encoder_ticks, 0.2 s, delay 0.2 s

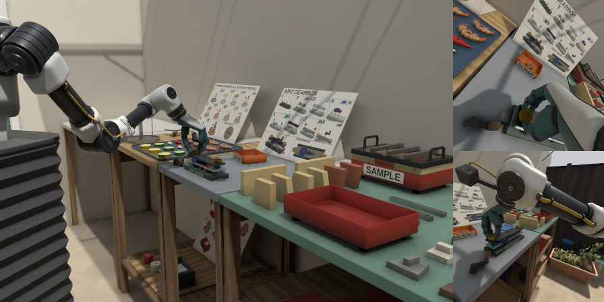R joints 39 -1 71 -26 -82 44, 614 -298 71, 0 1 -100, 69 -73 -1, 18, tips 8 30 123, 25 63 125, 6 64 125, -9 40 60, -21 40 54. Torso joints 377. Base. Camera -783 -1009 386, 90 38 -20, 38 -92 -1
2490,2042,2854,1747,1113,2553,18,8,30,123,25,63,125,6,64,125,-9,40,60,-21,40,54,377,0,0,2048

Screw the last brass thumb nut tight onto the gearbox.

2617,2004,2597,1596,987,2993,0,23,59,112,22,51,121,5,50,119,-10,41,57,-21,41,52,377,0,0,2048
